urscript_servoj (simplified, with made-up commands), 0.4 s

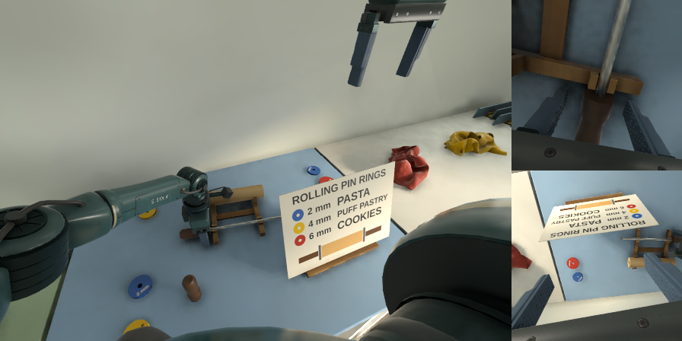R joints -6 121 31 96 -55 108 -159, 353 -401 475, 0 0 -100, 0 100 0, 110. L joints 79 -11 -116 45 -80 66 -48, 513 -67 21, 0 0 -100, -97 25 0, 68. Torso joints 500. Base. Head -26 40. Camera 106 -38 578, 69 -34 -64, -45 -90 0
right: servoj([-0.0989, 2.1140, 0.5408, 1.6674, -0.9600, 1.8780, -2.7685])
right: rq_move(0)
left: servoj([1.3798, -0.1949, -2.0231, 0.7813, -1.4049, 1.1433, -0.8350])
left: rq_move(98)
set_torso([0.500])
set_base([0.000, 0.000, 0.0000])
set_head([-0.4617, 0.6950])

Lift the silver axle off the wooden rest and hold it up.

left: servoj([1.3800, -0.1946, -2.0233, 0.7825, -1.4054, 1.1425, -0.8339])
left: rq_move(193)
